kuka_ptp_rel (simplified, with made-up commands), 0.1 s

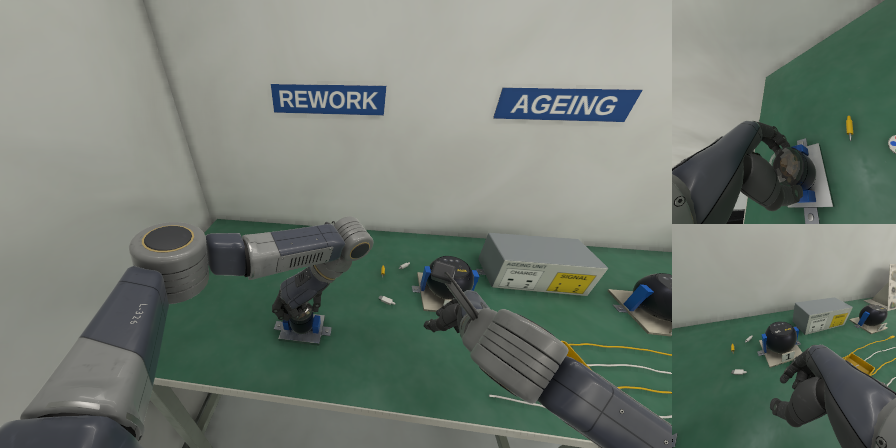R joints 45 62 -77 127 26 -100 110, 473 -125 940, 34 41 -85, 77 -64 0, 14, tips 15 26 125, 15 67 125, 6 43 75, -10 40 67, -22 39 60. L joints 12 89 -101 64 82 -115 161, 514 163 853, 0 1 -100, 36 -93 0, 52, tips 16 -12 125, 25 -79 125, 6 -79 126, -10 -42 56, -22 -42 51. Torso joints 493. Base. Camera 122 14 1374, 82 13 -56, 16 -99 0

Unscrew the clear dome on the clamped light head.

R: GRIP(14.3)
L: GRIP(52.9)
L: SET_thumb({thumb_x 0.0, thumb_y 5.7, thumb_z 0.5})
L: SET_index({index_x 0.5, index_y -3.8, index_z 0.4})
L: SET_middle({middle_x -0.1, middle_y -3.7, middle_z 0.5})
